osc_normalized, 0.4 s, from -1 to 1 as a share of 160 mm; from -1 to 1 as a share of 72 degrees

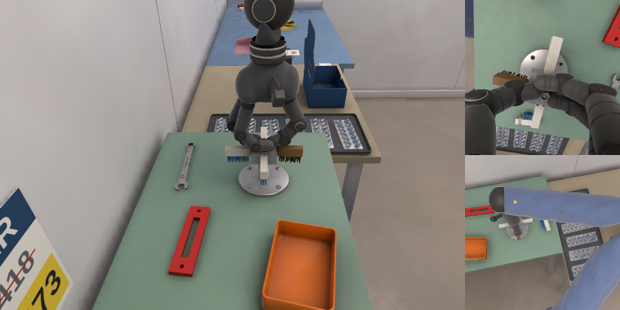R 563 -436 976, 0 0 -100, 98 -21 0, 0, tips 0 -11 159, 15 -1 156, -15 18 161. Base. Camera 767 70 1360, -20 -78 -59, -96 29 -5

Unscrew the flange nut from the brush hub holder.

[-0.024, -0.009, 0.001, 0.000, 0.000, 0.324, 1.00, 0.000, 0.006, -0.001, 0.000, 0.000, 0.000, 0.000, -0.010, -0.003, 0.000, 0.000, 0.000]
